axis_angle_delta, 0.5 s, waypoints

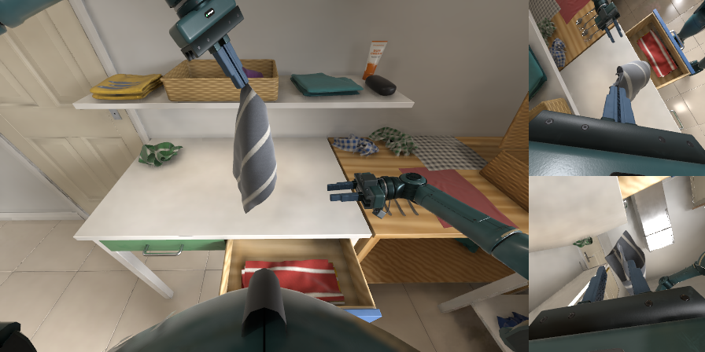R 490 -205 985, 7 98 -20, -99 9 13, 36. L 513 48 1290, 7 -47 -88, -68 62 -39, 2. Base. Head 0 43. Camera 112 0 1404, 73 0 -68, 0 -100 0

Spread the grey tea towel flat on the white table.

right position: -1.0 3.8 -0.8; rotation: 0.74 0.47 -0.48 14.4; gripper: 3.9
left position: 0.7 -0.9 1.8; rotation: -0.01 0.01 1.00 8.9; gripper: 0.0
base: 0.0 0.0 0.0
head: 0.1 -0.2
